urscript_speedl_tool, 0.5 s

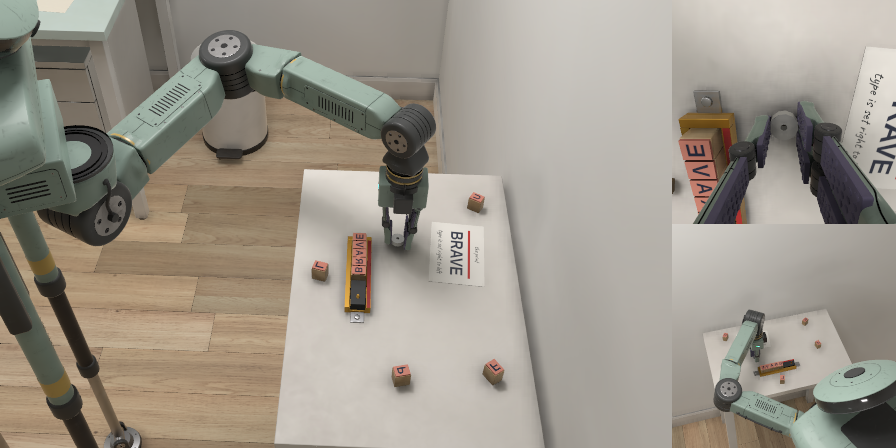R 120 1020 951, 0 100 0, 100 0 -5, 23. Base. Camera 1052, 0 72 69, 100 0 0

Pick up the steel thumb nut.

speedl(in_tool([-0.143, -0.070, -0.085, 0.00, 0.00, 0.00]), a=5)
rq_move(215)
set_base([0.000, 0.000, 0.000])
